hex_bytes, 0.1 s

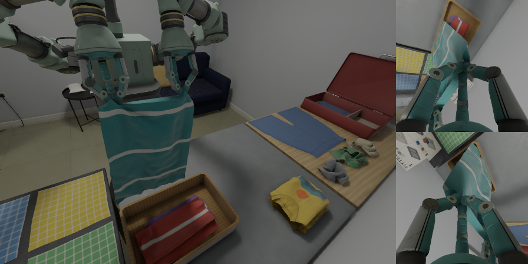R -190 195 363, 19 93 -32, 53 18 83, 0, tips 0 -11 146, 3 3 147, -6 4 146. L -32 195 450, 18 93 -33, 98 -19 1, 0, tips 0 9 145, 5 -3 146, -9 -3 146. Base. Camera 1492, 5 61 79, 100 -8 0

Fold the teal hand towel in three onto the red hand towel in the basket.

800800800800800800B5D800800800800800800800800800800800800800800800BBB8008008008008008008008008008007AE800
